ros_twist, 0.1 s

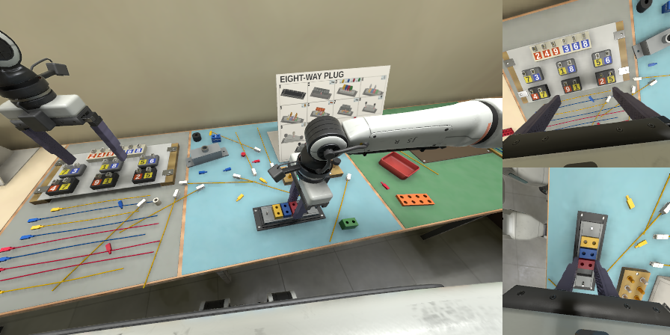R 359 -157 35, 0 0 -100, 100 7 0, 37. L 510 390 147, 0 0 -100, 0 -100 0, 128. Base. Head -6 50. Camera 147 -8 484, 64 -6 -76, -10 -100 0

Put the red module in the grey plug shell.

right_twist: {linear: {x: 0.000, y: 0.000, z: 0.000}, angular: {x: 0.01, y: -0.02, z: 0.00}}
right_gripper: {position: 0.054}
left_twist: {linear: {x: 0.000, y: 0.000, z: 0.000}, angular: {x: 0.00, y: 0.00, z: 0.00}}
left_gripper: {position: 0.128}
cmd_vel: {linear: {x: 0.000, y: 0.000}, angular: {z: 0.00}}
head: {pan: 0.00, tilt: 0.00}
